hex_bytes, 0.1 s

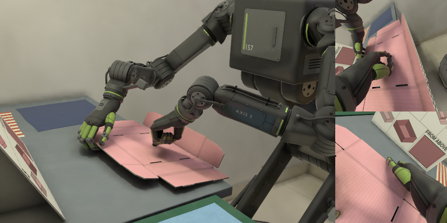R -156 432 991, 15 99 -7, -70 6 -72, 0, tips 64 96 80, 23 81 105, 4 84 111, -13 78 106, -32 69 91. L 17 424 958, -1 100 2, 78 2 -63, 0, tips 33 -78 94, 29 -111 121, 5 -40 64, -10 -37 58, -22 -38 55. Base. Camera 438, 1 31 95, 100 -3 0

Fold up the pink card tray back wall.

800800800800800800FFF8008008008008008008008008008008008008008008008017FE814800800800FFF800800800800800800800800800800800800800800800800800800
